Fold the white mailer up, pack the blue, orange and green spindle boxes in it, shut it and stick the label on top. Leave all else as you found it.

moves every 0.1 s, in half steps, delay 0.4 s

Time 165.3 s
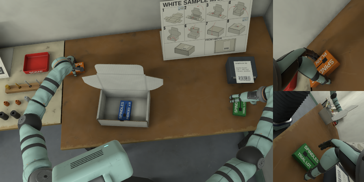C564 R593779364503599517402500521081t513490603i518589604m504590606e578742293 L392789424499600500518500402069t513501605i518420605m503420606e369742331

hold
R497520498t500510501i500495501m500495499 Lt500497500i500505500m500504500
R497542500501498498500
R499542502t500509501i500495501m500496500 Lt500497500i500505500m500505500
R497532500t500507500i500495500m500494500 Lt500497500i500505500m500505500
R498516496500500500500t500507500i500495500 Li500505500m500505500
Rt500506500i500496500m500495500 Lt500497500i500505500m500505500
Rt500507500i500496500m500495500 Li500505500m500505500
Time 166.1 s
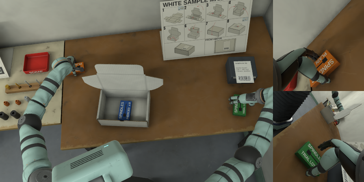C564 R593785364504598517402500520074t513498604i518584605m504585605e576743294 L392789424499600500518500402062t513499605i518424605m503423606e369742331

Rt500507500i500496500m500495500 Lt500497500i500505500m500505500
Rt500506500i500496500m500495500 Lt500502500i500499500m500505500
Rt500505500i500496500m500495500 Lt500497500i500502500m500501500
R497496498t500503500i500498500m500499500 Lt500487500i500508499m500503499
Rt501512499i500493500m500497500 L501494496500502500500t501477498i499513498m500505498
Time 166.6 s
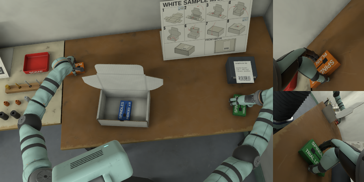C564 R593789364503598517402500520056t513508604i518577606m504577605e575744295 L392789424499600500518500402053t513496605i518431605m503430606e368742331

Rt501520497i499488500m500494500 L501476496t501477498i499513498m500507498
Rt501522496i499487499m500493499 L498452496t501477497i499515498m500508498
Rt501522496i499485499m500491499 L498430496i500515498
Ri500485499 L500422497
L500450497
R498492496
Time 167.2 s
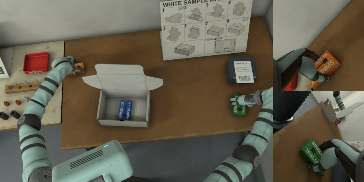C564 R593789365504598517402500520050t513512604i518574605m504575605e575744295 L392785424499600500517500401049t513494605i517433605m503432605e367740331

R498474496 L498496499
R498452496
R498432496
R498424496
R498448496
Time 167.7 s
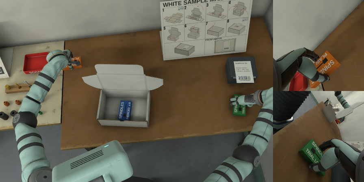C564 R593789365503598517402500520049t512512604i518573605m504574605e575744295 L392774423499600500517500401049t513494605i518433605m503432605e366736331

hold
hold
hold
R455478498500496500500 L501490481500516500500
R412460496500492500500 L502486467500530500500
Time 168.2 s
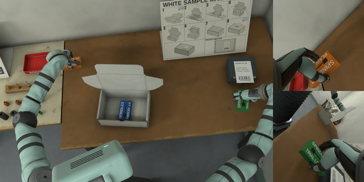C564 R593774364504598517402500520049t512512604i518573605m504574605e578740294 L392774423499600500517500401049t513494605i518433605m503432605e366736331

R397456493502492501500 L501484461501536498500
R395462492500492503500 L501484461500536497500
R394468493499490502500e487518505 L502486462498536499500
R395474496500490503500 L503486465500538500500
R394482491500492503500 L501486464500538500500
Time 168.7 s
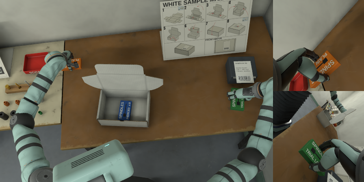C564 R584770365504598517401501517049t512512604i518573605m504574605e579743291 L392773420499600500506500400049t513494605i518433605m503432605e362736329

R395486479 L502484462498536499500
R395490472 L502484460498536499500
R393492471500498503500e480528508 L503484461500536500500
R393494471e476526513 L502486462500538500500e485492487
R396496470e474522516 L502488462498538499500
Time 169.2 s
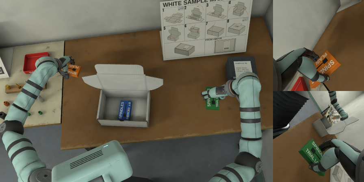C564 R555763363503598518400501510049t512512604i518573605m504574605e577748289 L393769411500600501471501404049t513494605i518433605m503432605e353735322

R396494470499498502500e471518521 L503488461498536499500
R402494472e471514524 L503490461498536499500
R440494481 L502490460500538500500
R480496490 L505490459500538500500
Rt503522495 L506490460497536500500
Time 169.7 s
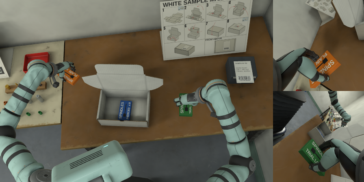C564 R526762355502598518400501509049t512512604i518573605m504574605e573754291 L394766401500600501440501420049t513494605i518433605m503432605e348733317

L505490459497536500500
L503488461500538500500
L503490461500538500500
L503490461500536500500
L505490459500536500500
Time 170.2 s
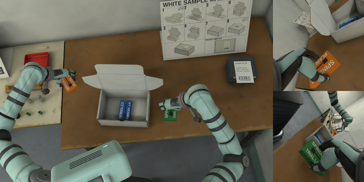C564 R512761351502598517400500508049t513512604i518573605m504574605e569756294 L395765390500600500417500445049t513494605i518433605m503432605e345733313

L514490456498536499500
L527490455497534500500
Rt500522495 L555490453499532502500
L582490450500530500500
L595490457498522499500
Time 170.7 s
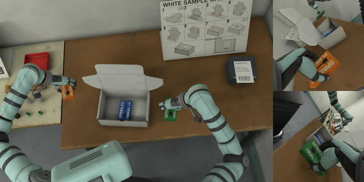C564 R512761352501599517400500508049t514512604i518574605m504574605e569756294 L396763380500600501403500477049t513494605i518433605m503432605e343732311

L599492465498514499500
L603496475500508500500
L605500484
L605500487
L607500488
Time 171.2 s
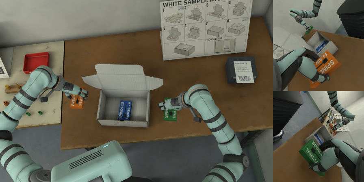C564 R512761352501599517400500508049t513512604i518573605m504574605e569756294 L412761368500600500400500504049t513494605i518433605m503432605e346733315

L603508487
L596520485e571532531
L578538487
L556554491
L529568494
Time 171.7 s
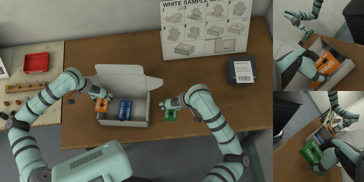C564 R513761352501599517400500508049t512512604i518573605m504574605e569756294 L444762363499600500400499508049t513494605i518433605m503432605e365738330

L507570497
L500552497
L500530497
L498514499
hold
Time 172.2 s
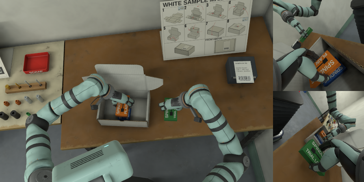C564 R513761352501598517400500508049t512512604i518573605m504574605e569756294 L459775361499600500400499508049t513494605i518433605m503432605e375747331

hold
Lt502483499i499511499m500506500
Lt500494500i500504500m500502500
R498496499 Lt500501500i500499500m500499500
Lt500501500i500499500
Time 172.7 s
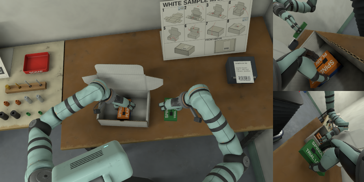C564 R513761351501598517400500508049t512512604i518573605m504574605e569756294 L459783361500600500400500508049t513494605i518433605m503432605e375752329

Lt500501500i500498500m500498500
Lt500502500i500498500m500498500
Lt500505500i500493500m500493500
Lt500508500i500489500m500490500
Lt500505500
Lt500501500i500496500
hold
L500496497
L500492497
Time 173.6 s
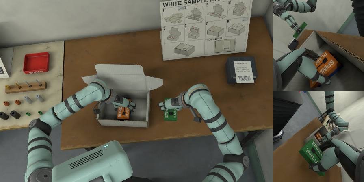C564 R513761352501598517400500508049t512512604i518573605m504574605e569756294 L459783361500600500400500508069t513503605i518421606m503422605e375752329

L500474497
L501452498
L500434500
R493496503 L494426498
R467496526 L476434500500500497500
R436494548 L452448502
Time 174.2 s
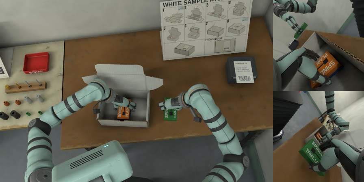C564 R513761352501599517400500508049t512512604i518573605m504574605e569756294 L459781361500600500400500508070t513502605i518419606m503420605e375750330

R411494539e433502556 L425468505498498496500e447488477
R398496516e430508546 L405484509499498494500e438498463
R393498505e432508540 L399488507499498494500
R394498503e430504536 L400488505
R397500503e426504531 L402490506500498497500
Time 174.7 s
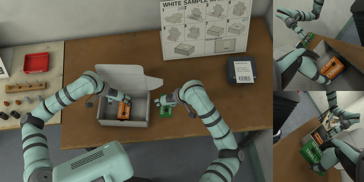C564 R506761357501599517400500508049t512512604i518573605m504574605e563755300 L454764362501600501400501508070t513502605i518419606m503420605e370740332

R399506504e424504527 L403492509501498496500
R401520501t502522496e424512517 L401492508498498496500
R411536498 L409492507498498496500
R446552496 L444494502
R483562496 L483496500
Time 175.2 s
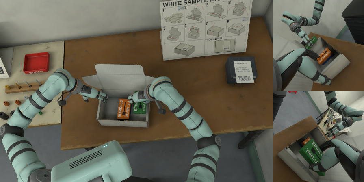C564 R477762361502599517400501508049t512512604i518573605m504574605e544755311 L428761364506600500400506505070t513502605i518419606m503420605e352738320

R502550497
R504530498
R500512497
hold
hold
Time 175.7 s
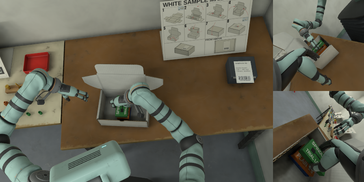C564 R459774361502599517400501508049t513512604i518573605m504574605e531762311 L409760366509600500401509504070t513502605i518419606m503420605e343735311

hold
hold
hold
R504496498
R506496499 L504496498
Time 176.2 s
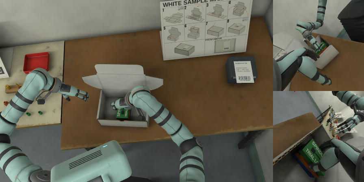C564 R459778361501599517400500508049t513512605i518573605m504574605e530764309 L409760366509600500400509504070t513502605i518419606m503420605e343734311

hold
hold
hold
Rt501514498i499491500m500495499
Rt500502500i500499500m500499500
